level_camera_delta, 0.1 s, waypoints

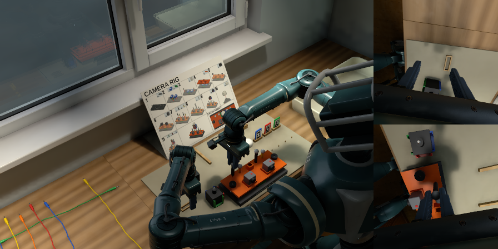R 112 1058 996, 0 100 0, -61 0 79, 16. L -54 1072 853, 0 100 0, -53 0 85, 60. Base. Camera 1188, -3 65 76, 100 5 0

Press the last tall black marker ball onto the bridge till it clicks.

R500510500500500500491 L500500500500501500500 B500500500
